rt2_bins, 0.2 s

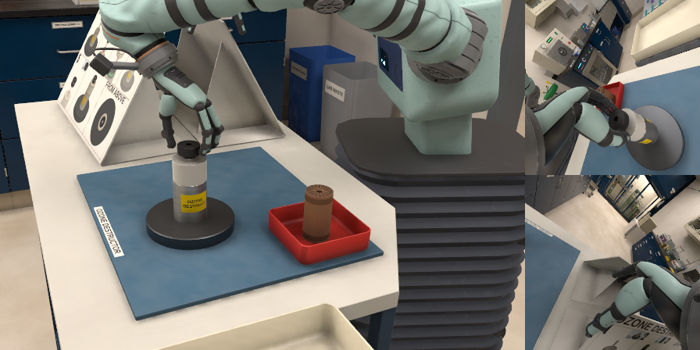R 469 31 1113, 0 0 -100, 100 0 0, 81, tips 13 -10 103, 18 89 104, 3 90 105. L 508 359 1009, 0 0 -100, 92 -40 0, 42, tips 12 -12 104, 17 -66 105, 3 -66 105. Base. Camera 456 1151 1341, -7 -90 -43, -100 6 3

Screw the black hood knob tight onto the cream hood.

0 128 128 128 128 128 128 0 128 128 128 128 128 128 128 128 128 128 128 128 128 128 212 124 128 128 128 128 128 128 128 128 128 128 128 128
